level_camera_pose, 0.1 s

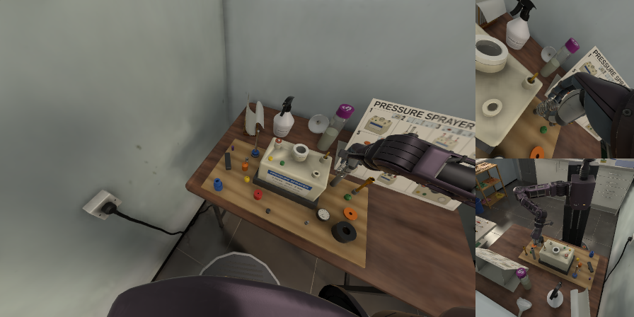R 333 420 283, 0 100 0, 42 0 91, 22, tips 12 20 104, 20 54 106, 5 56 105, -8 34 50, -18 33 45. Base. Camera 609, 0 80 60, 100 0 0
R583605321500600500542500591022t500500500i500500500m500500500r500500500l500500500 B500500500

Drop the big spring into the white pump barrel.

R579591323500600500542500591008t501513497i499493497m499494498r500501498l500500498
